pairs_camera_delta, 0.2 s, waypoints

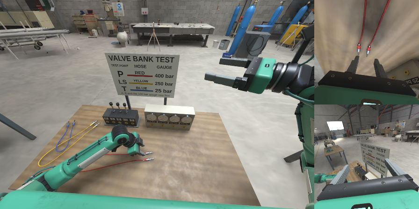R 188 -113 327, -74 -36 57, 65 -57 50, 110. L -85 271 627, 42 63 66, -15 -67 73, 46. Base. Camera 705, 0 -73 -68

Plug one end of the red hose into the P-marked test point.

R: position x=+0 y=+0 z=+0 | L: position x=+0 y=+13 z=+16 rotation rx=+0.2 ry=+0.0 rz=+0.0 grip=-12 | base forward=+0 left=+0 turn_left=+0.0
